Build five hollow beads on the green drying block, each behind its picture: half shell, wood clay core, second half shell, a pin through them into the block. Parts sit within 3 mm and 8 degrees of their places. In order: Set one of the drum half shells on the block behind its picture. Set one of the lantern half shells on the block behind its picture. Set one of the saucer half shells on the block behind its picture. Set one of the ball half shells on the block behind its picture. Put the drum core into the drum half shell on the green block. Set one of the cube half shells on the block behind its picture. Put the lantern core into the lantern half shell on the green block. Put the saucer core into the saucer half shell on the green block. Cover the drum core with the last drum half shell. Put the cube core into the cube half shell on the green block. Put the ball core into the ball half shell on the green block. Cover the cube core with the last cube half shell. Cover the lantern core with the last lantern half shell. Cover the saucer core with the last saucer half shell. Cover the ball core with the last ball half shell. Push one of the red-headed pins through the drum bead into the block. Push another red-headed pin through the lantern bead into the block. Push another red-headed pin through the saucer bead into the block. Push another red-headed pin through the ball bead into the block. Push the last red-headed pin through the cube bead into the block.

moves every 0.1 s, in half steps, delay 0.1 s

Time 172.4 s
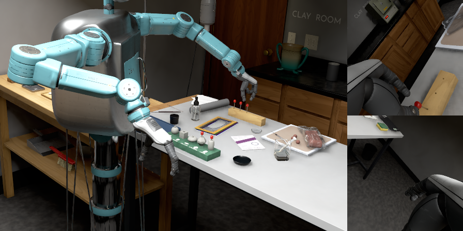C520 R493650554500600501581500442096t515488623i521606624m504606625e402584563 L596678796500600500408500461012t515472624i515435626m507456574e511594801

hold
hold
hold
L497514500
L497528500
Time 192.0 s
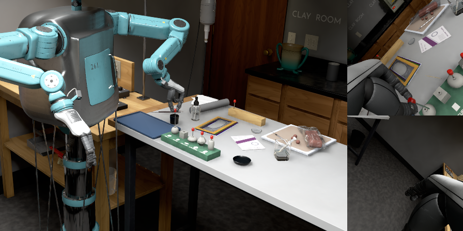C520 R437650563500600501570500429096t515488623i521606624m504606625e348584588 L507669723500600501418500443002t515467625i516443626m506456572e506596773

hold
hold
L502498509497500503500
L503498519495500504500
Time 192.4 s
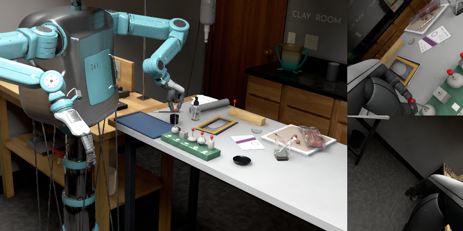C520 R437650563500600501570500429096t515488623i521606624m504606625e348584588 L507668724499600500417499444002t515467625i516443626m506456572e506596774

L504500523497500505500
L504502520497500505500
L503504510
L503506503
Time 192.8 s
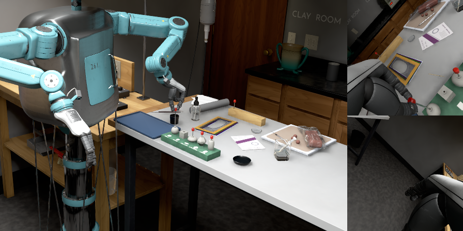C520 R437650563500600501570500429096t515488623i521606624m504606625e348584588 L508669728496600497418495444002t515467625i516443626m506456572e505595780

L500508500
L500508500
L500508500
L500508500
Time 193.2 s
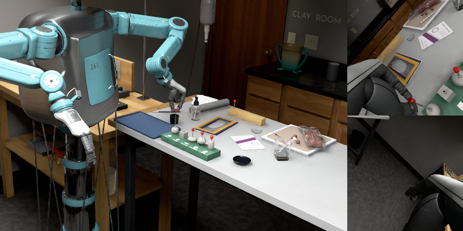C520 R437650563500600501570500429096t515488623i521606624m504606625e348584588 L508670728496600497418495444002t515467625i516443626m506456572e505596780

hold
hold
hold
L500508500
L500516500
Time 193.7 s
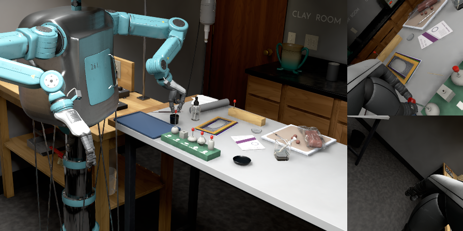C520 R437650563500600501570500429096t515488623i521606624m504606625e348584588 L508671728496600497418495444002t515467625i516443626m506456572e505597780

L500520500
L500520500
L500520500
L500520500
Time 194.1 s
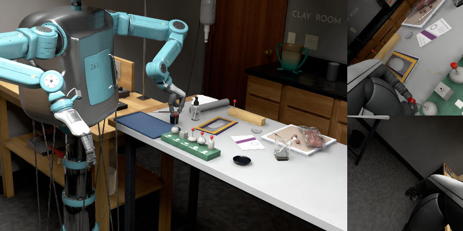C520 R437650563500600501570500429096t515488623i521606624m504606625e348584588 L508676728496600498418495444002t515467625i516443626m506456572e505599779

L502520499e501504492
L502520499
L500516500
L500512500
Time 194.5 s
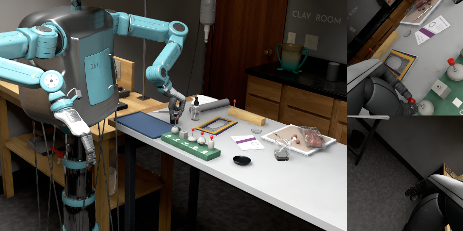C520 R437650563500600501570500429096t515488623i521606624m504606625e348584588 L508680727496600497418495444002t515467625i516443626m506456572e505601778

hold
hold
hold
L500506500501500502500
L500512500
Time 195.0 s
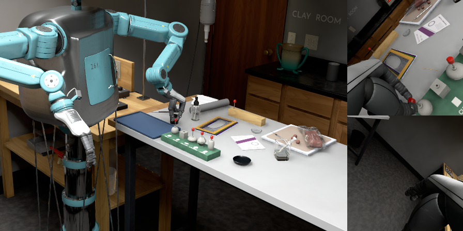C520 R437650563500600501570500429096t515488623i521606624m504606625e348584588 L508680727496600497418495444002t515467625i516443626m506456572e505601778

L500514500501500502500
L503510500t501497499i500502499
L503506500t500499500i500501500
L500502500t500501500i500499500
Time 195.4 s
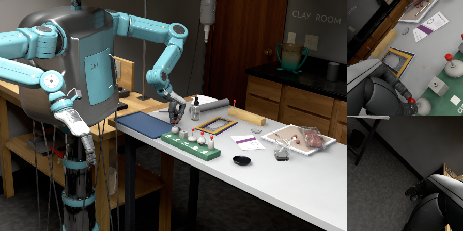C520 R437650563500600501570500429096t515488623i521606624m504606625e348584588 L508683727495600498418495444002t515467625i516443626m506456572e505602777

Lt500502500i500499500
Lt500502500i500498500
Lt500503500i500497500
Lt500505500i499493500
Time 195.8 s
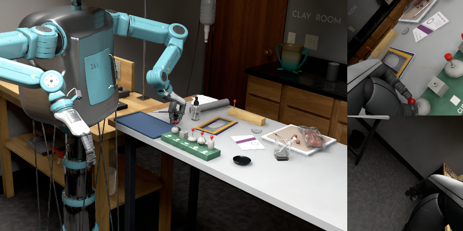C520 R437650563500600501570500429096t515488623i521606624m504606625e348584588 L508683727495600498418495444005t515469625i516442626m506456572e505602777

Lt500504500i499493500m500500501
Lt500502500m500500502
hold
Li500499500
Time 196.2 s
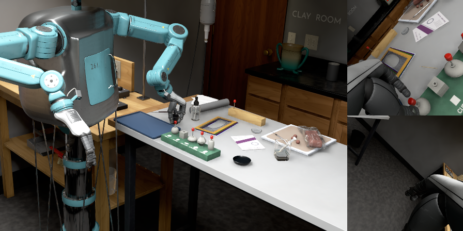C520 R437650563500600501570500429096t515488623i521606624m504606625e348584588 L508683727495600498418495444013t515473625i515435626m506456574e505602777

hold
Lt501499500m500501500
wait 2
L501488502
L507474508500502500500
L522462526500504500500
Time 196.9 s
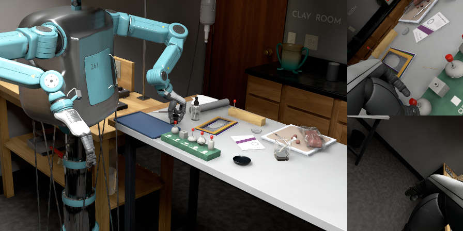C520 R437650563500600501570500429096t515488623i521606624m504606625e348584588 L509681728495600498417495444011t515472625i515435626m506457574e505601778

L542462546502504499500
L559474565500504497500e483462572
L569490578499506498500e474468577
L573498582500506500500
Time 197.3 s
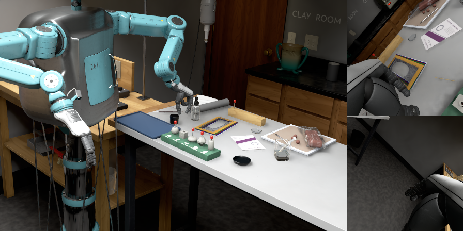C520 R437650563500600501570500429096t515488623i521606624m504606625e348584588 L520675740496600498415496447011t515472625i515435626m506457574e501594793

L573500582502504499500
L572500581500504497500
L573500582500504497500e466488556
L573500582502504499500e471488543
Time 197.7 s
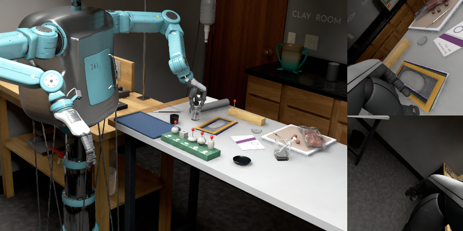C520 R437650563500600501570500429096t515488623i521606624m504606625e348584588 L535675758496600499414496450011t515472625i515435626m506457574e494591806

L573500582502506499500e473494536
L573500582500506497500e475496532
L573500582e480494525
L572500581500504497500e489498512
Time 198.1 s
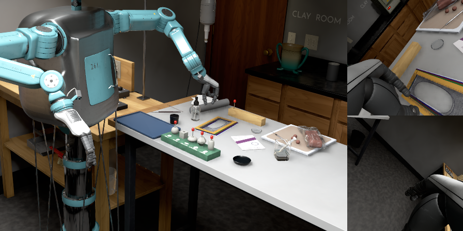C520 R437650563500600501570500429096t515488623i521606624m504606625e348584588 L550675775497600499412497453011t515472625i515435626m506457574e489590813

L573498579500504497500
L572500581500504497500
L572502581502506499500
L572500581500506497500
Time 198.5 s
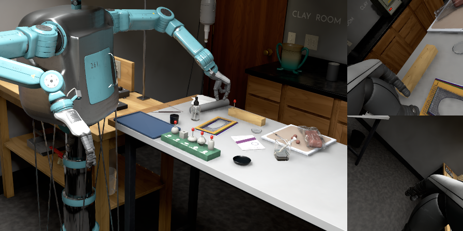C520 R437650563500600501570500429096t515488623i521606624m504606625e348583587 L566675792498600500410498456011t515472625i515435626m506457574e489591813

L571500579500504497500
L564504571500504497500
L555508558502504499500
L538514541502504499500
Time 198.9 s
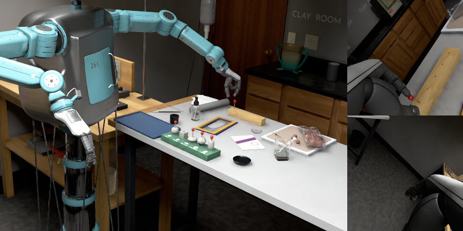C520 R437650563500600501570500429096t515488623i521606624m504606625e348583587 L579676807499600500409499459011t515472625i515435626m506457574e493594808

L521514524500504497500
L508510512500504497500
hold
hold
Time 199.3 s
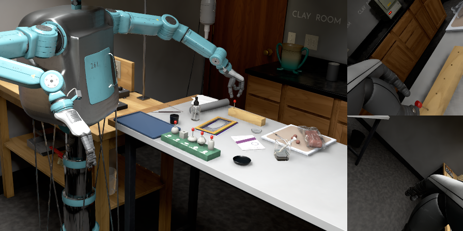C520 R437650563500600501570500429096t515488623i521606624m504606625e348583587 L582678810500600500408500461011t515472625i515435626m506457574e494597805

hold
L502506499
L502512499
L500520497e509508489
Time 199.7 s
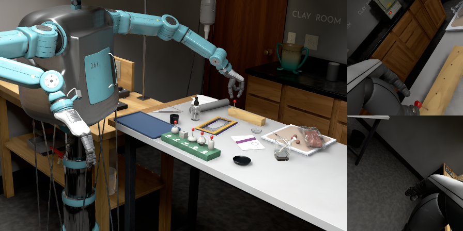C520 R437650563500600501570500429096t515488623i521606624m504606625e348583587 L582679810500600500408500461011t515472625i515435626m506457574e494598804

L499524498e512508487
L500522500e506512489
L500518500
hold
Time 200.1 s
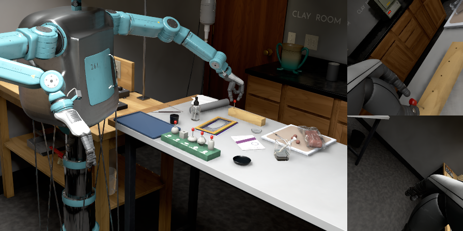C520 R437650563500600501570500429096t515488623i521606624m504606625e348584588 L582684810500600500408500461011t515472625i515435626m506457574e496600802

L500504500
hold
Lt499493500i500506500
hold
Lt500493500i501507500
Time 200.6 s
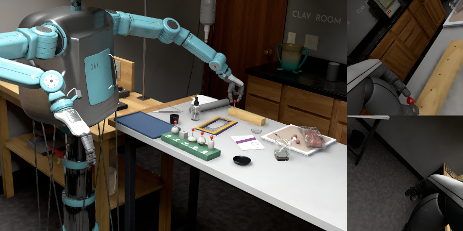C520 R437650563500600501570500429096t515488623i521606624m504606625e348584588 L582684810500600500408500461005t515467625i515439626m506457574e496601802

Lt500493499i501507499
Lt500495500
Lt500497499i500503499
L500498500m500500499
L500496500m500500498
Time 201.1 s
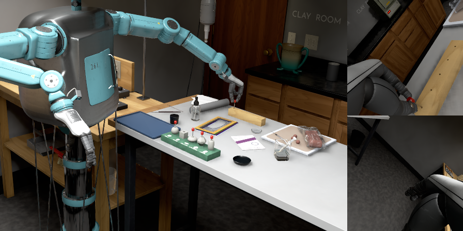C520 R437650563500600501570500429096t515488623i521606624m504606625e348584588 L582684810500600500408500461001t515465625i516441626m506457574e496601802

L501492502
L500486500
L500480500
L500476500
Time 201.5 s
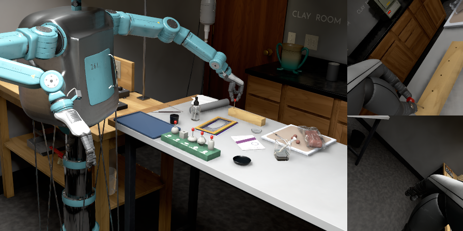C520 R437650563500600501570500429096t515488623i521606624m504606625e348584588 L582682810500600500408500461001t515465625i516441626m506457572e495599803

L500474500
L500470500
L500468500
L499466498
